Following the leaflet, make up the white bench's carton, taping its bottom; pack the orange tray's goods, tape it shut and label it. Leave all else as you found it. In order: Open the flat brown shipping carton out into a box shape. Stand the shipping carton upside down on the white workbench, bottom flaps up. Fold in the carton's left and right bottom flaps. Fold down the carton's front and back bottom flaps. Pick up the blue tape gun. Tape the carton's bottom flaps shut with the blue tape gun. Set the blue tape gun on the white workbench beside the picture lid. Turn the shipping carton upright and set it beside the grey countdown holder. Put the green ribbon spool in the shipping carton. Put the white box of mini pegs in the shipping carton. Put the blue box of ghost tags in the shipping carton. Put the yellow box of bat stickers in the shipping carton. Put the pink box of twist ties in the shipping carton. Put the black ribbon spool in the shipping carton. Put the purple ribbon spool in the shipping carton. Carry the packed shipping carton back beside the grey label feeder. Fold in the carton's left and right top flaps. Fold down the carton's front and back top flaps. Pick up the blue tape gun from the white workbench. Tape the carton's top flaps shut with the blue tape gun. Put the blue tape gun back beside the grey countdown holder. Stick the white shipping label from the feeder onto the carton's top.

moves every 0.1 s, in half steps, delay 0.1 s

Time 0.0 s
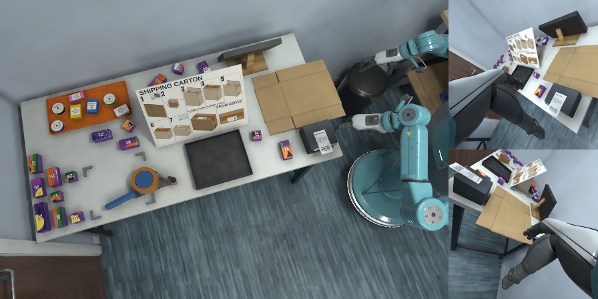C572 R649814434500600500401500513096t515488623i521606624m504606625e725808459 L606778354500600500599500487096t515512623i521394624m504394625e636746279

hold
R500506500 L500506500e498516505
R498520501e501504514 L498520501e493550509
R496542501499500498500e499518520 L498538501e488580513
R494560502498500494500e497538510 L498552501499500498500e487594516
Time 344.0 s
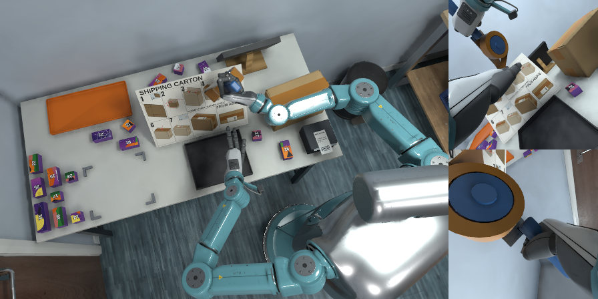C572 R491733387461456581408510462000t515564603i521540573m505535569e603748372 L501805337495591540512540409030t555396574i526357597m504346602e477761230

R501476488508464503500e528506517
R502478486508464499500e528506515
R500480486509464495500e525508513
R500480484509464491500e519514508
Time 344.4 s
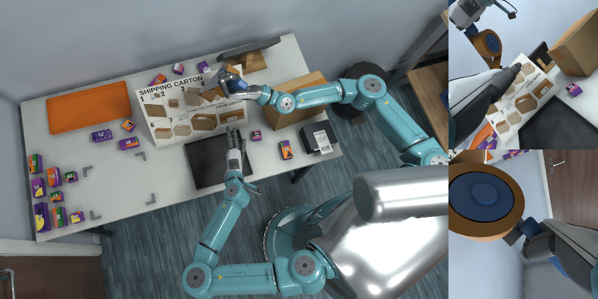C572 R490728384443451565421511439000t515564603i521540573m505535569e609749376 L501805337495591540512540409030t555396574i526357597m504346602e477761230

R500484480508466485500e512520503 L500500500
R503488476506468481500e508518503
R505494474505470476500e506502503
R505500476505476472500e507476507
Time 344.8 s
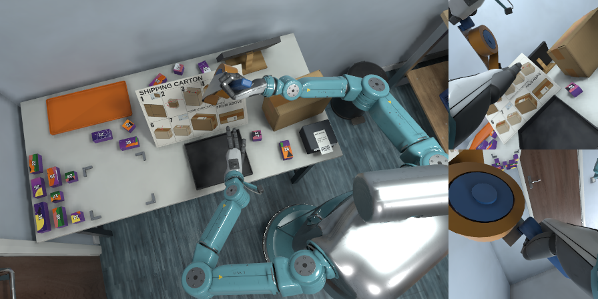C572 R490725379424454545441521422000t515564603i521540573m505535569e612753377 L501805337495591540512540409030t555396574i526357597m504346602e477761230

R507500471503478470500
R508506469504482466500
R510512469502484464500
R513520471500490464500
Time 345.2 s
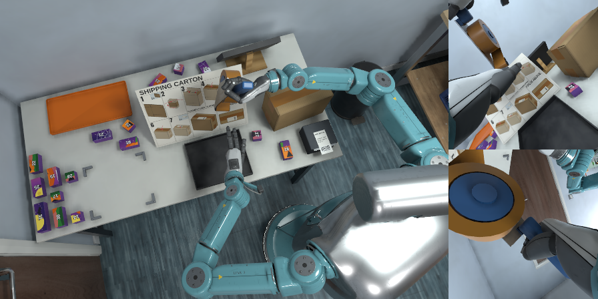C572 R491727373409472531460534415000t515564603i521540573m505535569e614745378 L501805337495591540512540409030t555396574i526357597m504346602e477761230

R515526472500494462500
R519528472500496462500
R521532472498498462500
R525538475498502462500
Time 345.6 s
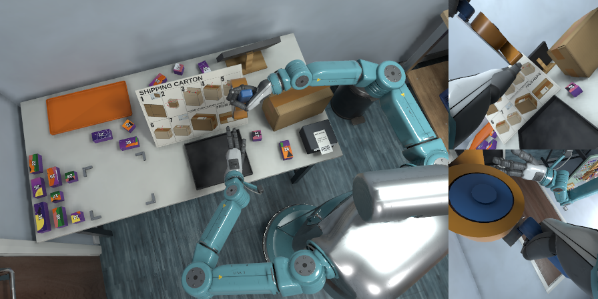C572 R494733366403497526476543413000t515564603i521540573m505535568e616732379 L501805337495591540512540409030t555396574i526357597m504346602e477761230

R527542479499506460500
R532546482499508460500
R534550484498510462500
R538554486496510461500
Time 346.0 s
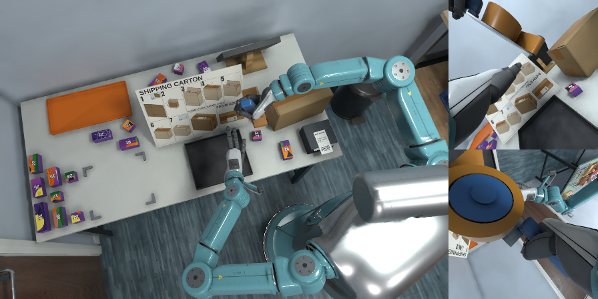C572 R500744362407524529485547413000t515564603i521540573m505535568e617722377 L501805337495591540512540409030t555396574i526357597m504346602e477761230

R542556489496510461500
R547556491496512461500
R551558494498514464500
R555560498496516463500
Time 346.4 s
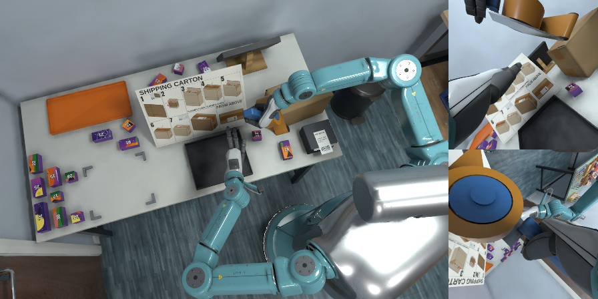C572 R509757360419548535490548413000t515564603i521540573m505535568e618716375 L501805337495591540512540409030t555396574i526357597m504346602e477761230

R560560505496516463500
R566560508496516461500
R571560510496516461500
R575558515496516463500
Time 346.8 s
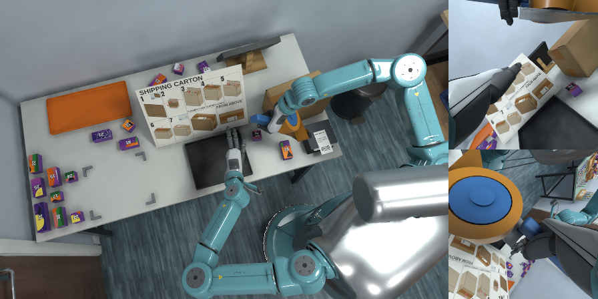C572 R522771361438567542492548412000t515564603i521540573m505535568e619713374 L501805337495591540512540409030t555396574i526357597m504346602e477761230

R581556517494516463500e514496504
R586552520494514463500e520494504
R588546524494514463500
R590542526494514465500
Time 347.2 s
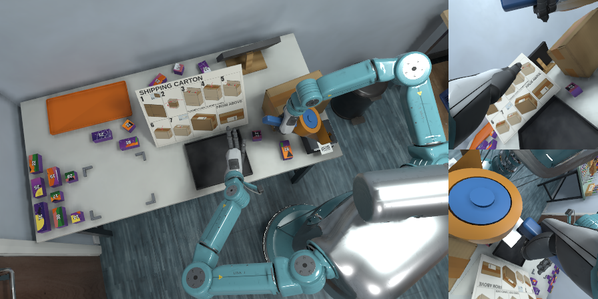C572 R540784365462581545494547412000t515564603i521540573m505535568e624712375 L501805337495591540512540409030t555396574i526357597m504346602e477761230

R594536527492512465500
R596528527490512465500
R598522527490510465500
R576514521493508473500
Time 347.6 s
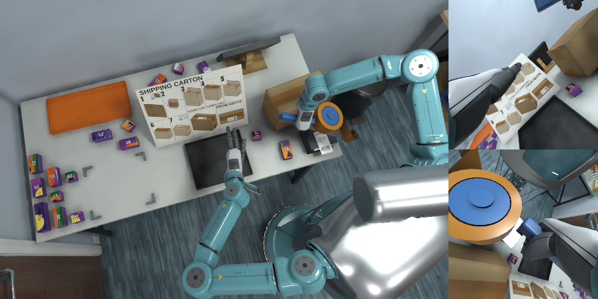C572 R561792371486589543496543410000t515564603i521540573m505535568e631713378 L501805337495591540512540409030t555396574i526357597m504346602e477761230

R537504510496504485500
R510498501
hold
R498498498500500496500
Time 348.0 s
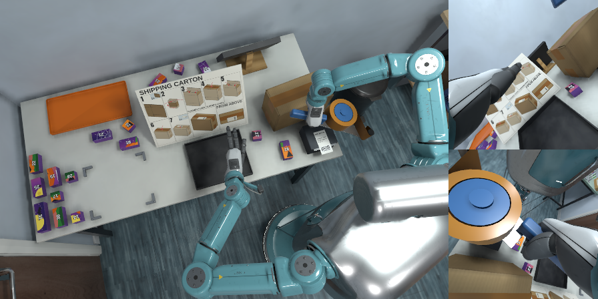C572 R572795374497592540497540408000t515564603i521540573m505535568e635715379 L501805337495591540512540409030t555396574i526357597m504346602e477761230

hold
R500498500500500496500
B501501502
B505506507
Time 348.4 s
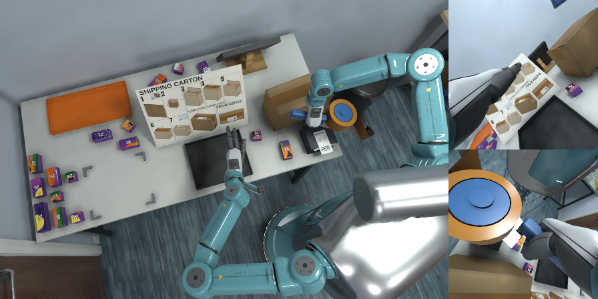C572 R571795374498592540498540408000t515564603i521540573m505535568e635714379 L501805337495591540512540409030t555396574i526357597m504346602e477761230

B510513513
B516521520
B521527527
B526533533
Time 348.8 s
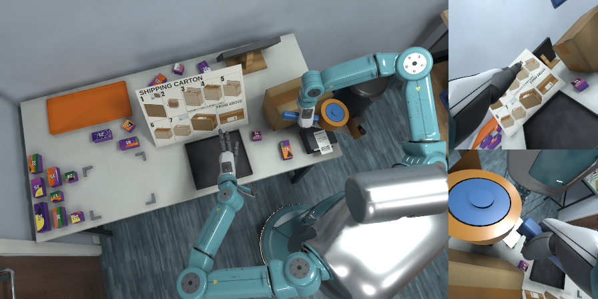C572 R561795373496591540501540409000t515564603i521540573m505535568e623714380 L492805333493591540516540410030t555396574i526357597m504346602e471761225

B530539538
B533544542
B535548546
B537551550
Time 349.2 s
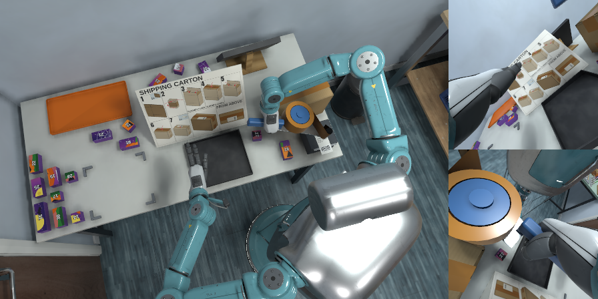C572 R527795367492591540512540409000t515564603i521540573m505535568e589714381 L463805320489591539526540412030t555396574i526357597m504346602e455761209

B539553552
B540554553
B540555554
B539554553
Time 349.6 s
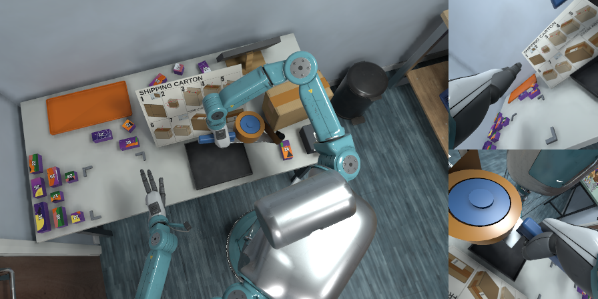C572 R482795351486591538526540412000t515564603i521540573m505535568e541714375 L427805295483591536540540418030t555396574i526357597m504346602e437761185

B538552551
B537550549
B535547546
B532543542
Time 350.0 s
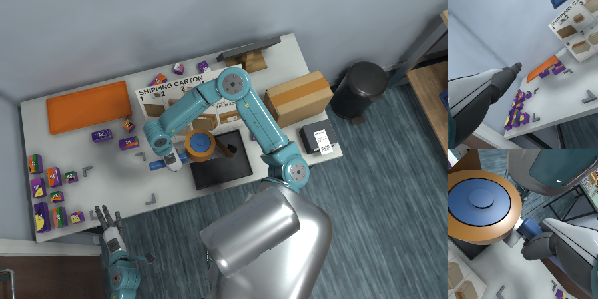C572 R441795329480591535540540418000t515564603i521540573m505535568e494714362 L395805264477591533552540425030t555396574i526357597m504346602e422761157

B528538537
B524532532
B520525526
B515518519
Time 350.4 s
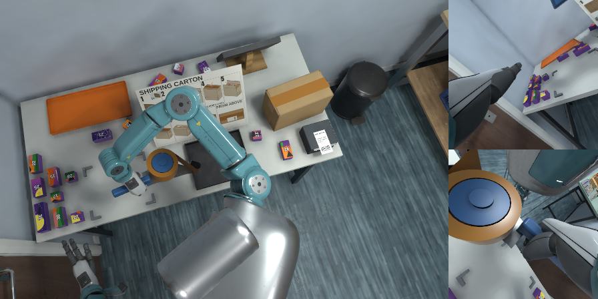C572 R415795310477591533548540422000t515564603i521540573m505535568e462714348 L376805241474591531560540431030t555396574i526357597m504346602e414761136

B510512512
hold
hold
hold
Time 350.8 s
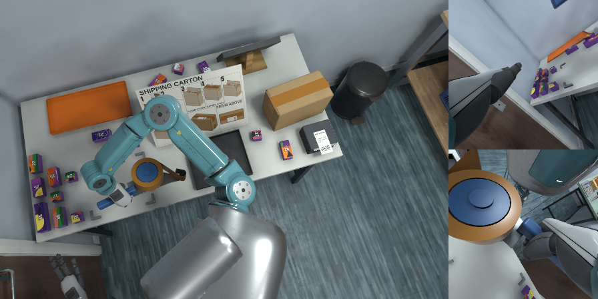C572 R403795300475591532552540425000t515564603i521540573m505535568e451714342 L368806229472591529564540434030t555396574i526357597m504346602e412761128

hold
hold
hold
hold
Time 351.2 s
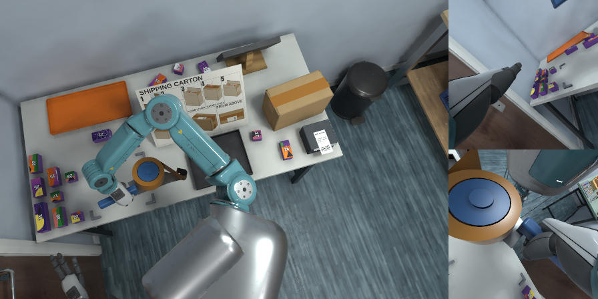C572 R404795301475591532552540425000t515564603i521540573m505535568e452714342 L368805230472591529564540434030t555396574i526357597m504346602e412761128

R483540509503496497500
R467582518504492496500
R458602521506490497500
R460600520506490497500
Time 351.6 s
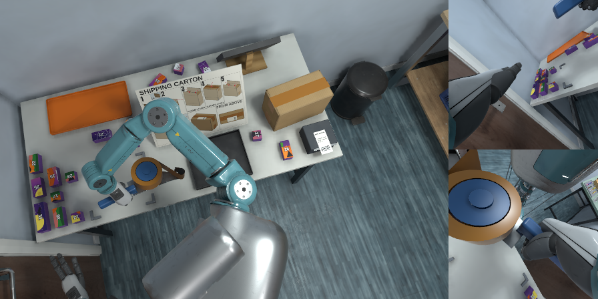C572 R400803303475591532555541427000t515564603i521540573m505535568e448720341 L369805230472591529564540434030t555396574i526357597m504346602e412761128

R463600520506490497500e464584480
R461600521506490497500
R467602518506492497500
R475600512504494498500
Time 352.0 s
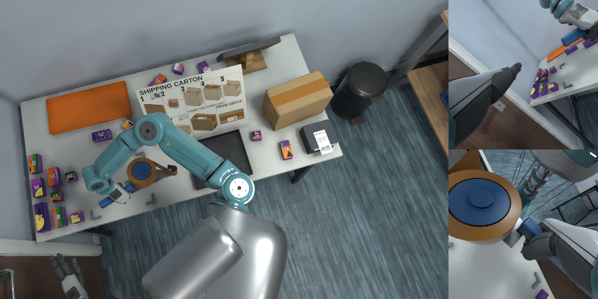C572 R392825307474591533560542432000t515564603i521540573m505535568e440737336 L368805230472591529563540434030t555396574i526357597m504346602e412761128

R489590506
R496574502503498500500
R500554500
R501540499
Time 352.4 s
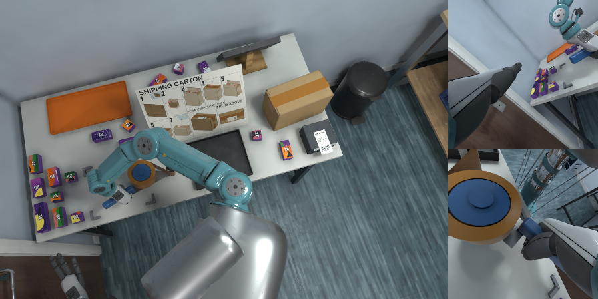C572 R388845309473590533562543434000t515564603i521540573m505535568e436751330 L368805230472591529563540434030t555396574i526357597m504346602e412761128

R500524500
R501514499
R501504499
hold
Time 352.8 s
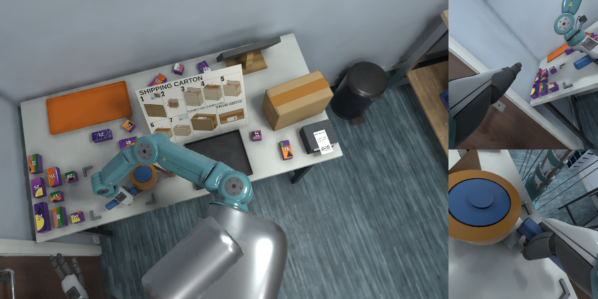C572 R388851309473590533562543435000t515564603i521540573m505535568e436756328 L368805230472591529563540434030t555396574i526357597m504346602e412761128

R500498500
hold
hold
R501502499500500500500t504517484i499496499
Rt501506495i500499500m500500499
